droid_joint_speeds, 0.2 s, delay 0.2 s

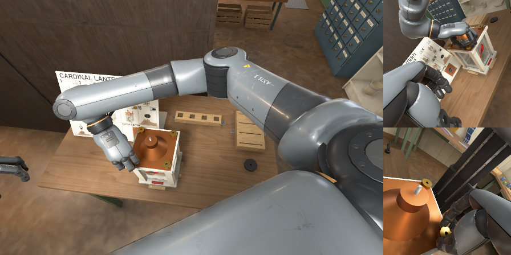R joints 74 18 -77 86 112 -98 -110, 392 64 1065, -3 -1 -100, -98 -22 3, 16, tips 17 29 124, 25 61 125, 6 62 125, -13 40 66. L joints 93 124 -122 120 -47 45 104, 385 329 1168, 0 1 -100, -50 87 1, 45, tips 17 -16 123, 26 -77 125, 6 -77 125, -13 -40 66. Torso joints 854. Base. Head -23 57. Camera 113 -27 1595, 50 -21 -84, -39 -92 0

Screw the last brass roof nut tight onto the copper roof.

[-0.34, 0.61, 0.18, 0.57, -0.05, 1.02, 1.48, 1.00, -0.001, -0.003, 0.006, 0.000, -0.005, -0.003, 0.000, -0.007, -0.003, 0.000, 0.000, -0.013, 0.00, -0.02, -0.01, -0.02, 0.02, 0.00, -0.01, 0.54, 0.000, 0.000, 0.000, 0.000, 0.000, 0.000, 0.000, 0.000, 0.000, 0.000, 0.000, 0.000, 0.001, 0.000, 0.000, 0.00, 0.00, 0.00]
